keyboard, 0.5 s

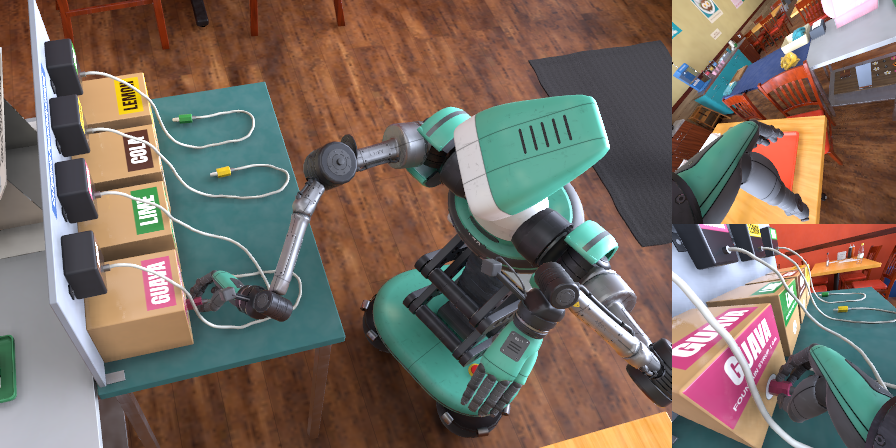R -219 1395 713, -71 68 -17, -25 -2 97, 15, tips 8 34 123, 22 62 125, 1 67 126, -10 43 56, -22 42 51. L 334 1134 454, -1 100 0, 59 0 81, 96, tips 15 12 123, 21 -106 124, 4 -106 125, -13 -107 122, -28 -104 102. Base. Camera 1457, 5 83 56, 100 -6 0

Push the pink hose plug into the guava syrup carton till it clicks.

R> a4 s3 x14 thumb 0 -1 1 middle 1 1 1
